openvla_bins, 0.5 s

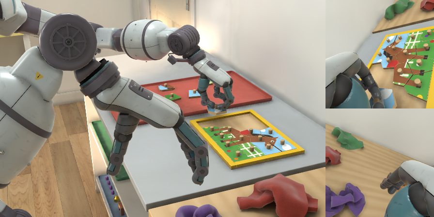R -13 99 741, 4 91 41, 99 1 -13, 119, tips 21 -14 152, 30 130 154, 6 130 155. L 180 1 1463, 8 92 38, -89 -11 44, 0, tips 24 -43 133, 27 -70 135, 9 -56 79. Base. Camera 654, -4 -91 -41

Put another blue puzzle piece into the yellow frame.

128 128 128 128 128 128 255 128 128 128 128 128 128 128 128 128 204 141 99 126 118 122 0 128 127 127 128 129 128 128 128 128 128 128 128
